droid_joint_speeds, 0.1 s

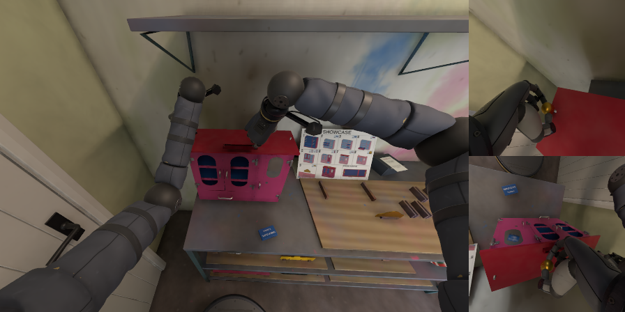R joints 98 32 -83 103 77 -83 -68, 578 -94 1260, 78 -27 -56, -31 62 -73, 11, tips 17 29 107, 18 64 108, 7 45 63, -10 43 56, -22 42 51. L joints 58 -3 -13 81 -25 -115 44, 655 197 1213, 0 0 -100, -68 -74 0, 10, tips 17 -29 107, 18 -63 108, 7 -45 63, -10 -43 56, -22 -41 51. Torso joints 853. Base. Camera 133 2 1570, 73 2 -68, 3 -100 0

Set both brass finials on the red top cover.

[-0.14, 0.16, 0.17, -0.25, 0.43, 0.02, 0.06, 1.00, 0.000, 0.000, 0.000, 0.000, 0.000, 0.000, 0.000, 0.000, 0.000, 0.000, 0.000, 0.000, 0.000, 0.000, 0.000, 0.00, 0.00, 0.00, 0.00, 0.00, 0.00, 0.00, 1.00, 0.000, 0.000, 0.000, 0.000, 0.000, 0.000, 0.000, 0.000, 0.000, 0.000, 0.000, 0.000, 0.000, 0.000, 0.000, 0.001, 0.000, 0.000, 0.00]
